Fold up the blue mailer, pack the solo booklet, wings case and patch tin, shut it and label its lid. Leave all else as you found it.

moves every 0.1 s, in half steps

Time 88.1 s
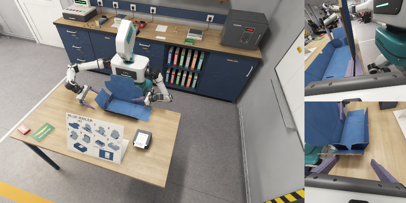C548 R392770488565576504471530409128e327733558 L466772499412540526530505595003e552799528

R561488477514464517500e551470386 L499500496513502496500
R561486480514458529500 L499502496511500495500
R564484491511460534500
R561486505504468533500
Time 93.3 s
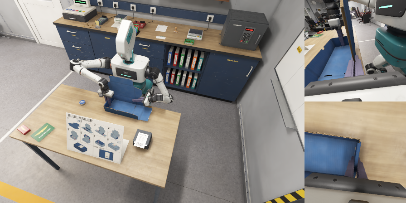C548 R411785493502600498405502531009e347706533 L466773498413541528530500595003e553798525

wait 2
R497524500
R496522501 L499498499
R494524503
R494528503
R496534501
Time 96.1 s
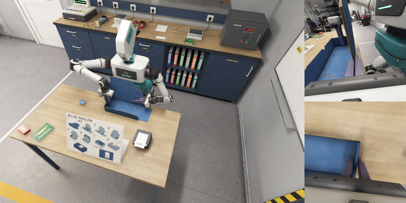C548 R412782493500600500405500532020e348705532 L466774498412537529531498595003e552799528

hold
hold
R500468500
R501436501500498500500
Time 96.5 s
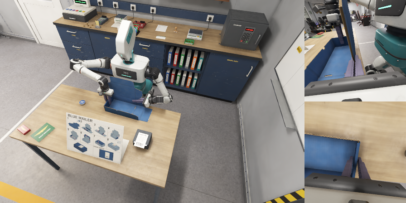C548 R412777493500600500405500532020e348704533 L466774498412537529531499595003e552799528

R500424503
R503430503500498500500
R521458499
R538488496
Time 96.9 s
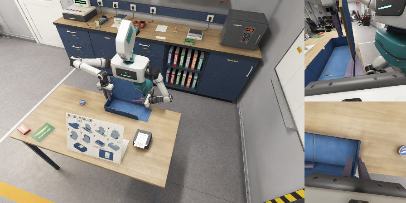C548 R415765493500600500405500530020e350698534 L466774498412537529531499595003e552799528

R527510496
R510520499e507500493
R500522500
R500516500
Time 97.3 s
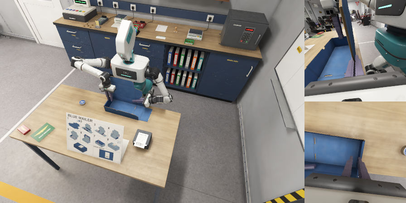C548 R417768493500600500405500530020e353698532 L466774498412538529530499595003e552799528

R500516500 L500500500
R499520499
hold
hold
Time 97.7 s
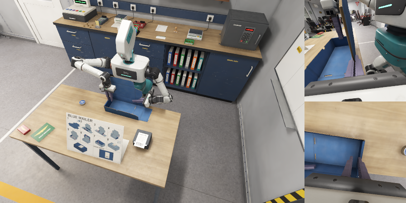C548 R417769493500600500405500531020e353698532 L466775498412538529530499595003e552799528

R497500500
R494482500501500499504
R482480501
R467492504
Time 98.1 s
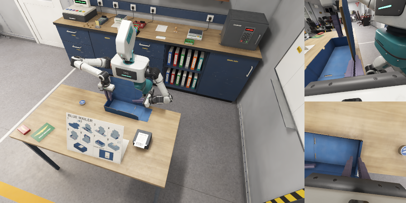C548 R415766493500600500405500531023e352698533 L467774498412537529531499595003e552799528

R474528502
R490558498
R499572496
R499568499
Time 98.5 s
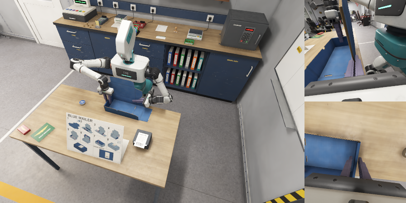C548 R412778493500600501405500530024e349703533 L466774498412537529531499595003e552799528

R500542500
R500514500
hold
R500500500
R500502500500500500483
